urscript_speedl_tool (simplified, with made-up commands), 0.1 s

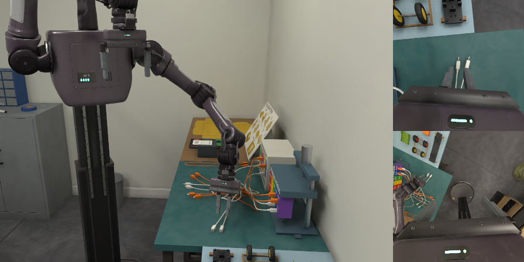R -199 114 936, 0 100 0, -89 0 -45, 110. L 101 640 1061, -10 93 -36, -97 0 25, 24. Base. Camera 706, 0 29 96, 100 0 0

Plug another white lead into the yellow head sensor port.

right: speedl(in_tool([0.000, 0.000, 0.000, 0.00, 0.00, 0.00]), a=5)
right: rq_move(0)
left: speedl(in_tool([-0.026, -0.008, 0.012, 0.01, 0.05, 0.05]), a=5)
left: rq_move(200)
set_base([0.000, 0.000, 0.00])
